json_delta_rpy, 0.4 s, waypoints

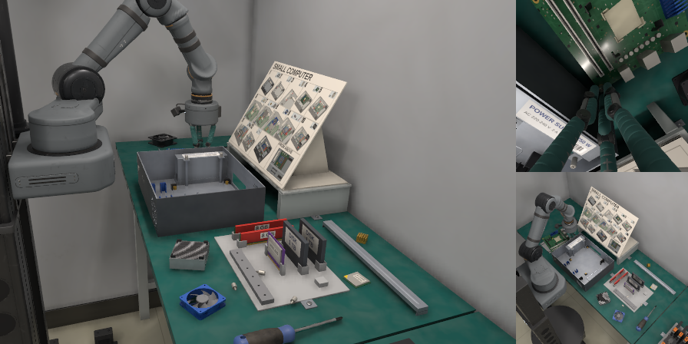R 433 232 32, 0 1 -100, 0 100 1, 12. Base. Camera 104 -1002 491, 37 86 -35, 93 -37 5

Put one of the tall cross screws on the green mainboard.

{"arm": {"position": {"x": 0.0, "y": 0.0, "z": -2.1}, "grip": 0.07}}
